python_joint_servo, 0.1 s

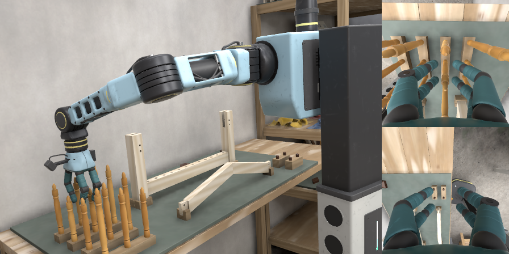R joints 89 88 -75 120 -83 102 18, 372 -369 312, 0 0 -100, -97 -26 0, 43, tips 19 -30 131, 19 30 131, -19 30 131, -19 -30 131. L joints 92 106 -109 85 -89 73 -6, 283 637 143, 0 0 -100, 97 26 0, 25, tips 19 21 131, 19 -21 131, -19 -21 131, -19 21 131. Torso joints 755. Base. Camera -686 858 485, 84 -50 -18, -52 -85 -8
right.servo_j([1.550, 1.537, -1.317, 2.102, -1.447, 1.773, 0.319])
right.gripper.move(0.043)
right.move_thumb(0.019, -0.030, 0.131)
right.move_index(0.019, 0.030, 0.131)
right.move_middle(-0.019, 0.030, 0.131)
right.move_ring(-0.019, -0.030, 0.131)
left.servo_j([1.601, 1.852, -1.897, 1.485, -1.548, 1.274, -0.112])
left.gripper.move(0.025)
left.move_thumb(0.019, 0.021, 0.131)
left.move_index(0.019, -0.021, 0.131)
left.move_middle(-0.019, -0.021, 0.131)
left.move_ring(-0.019, 0.021, 0.131)
torso.move(0.755)
base.move(0.000, 0.000, 0.000)

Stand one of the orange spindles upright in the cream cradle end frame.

right.gripper.move(0.044)
left.servo_j([1.600, 1.854, -1.898, 1.491, -1.550, 1.269, -0.107])
left.gripper.move(0.015)
left.move_thumb(0.019, 0.016, 0.131)
left.move_index(0.019, -0.015, 0.131)
left.move_middle(-0.019, -0.016, 0.131)
left.move_ring(-0.019, 0.016, 0.131)
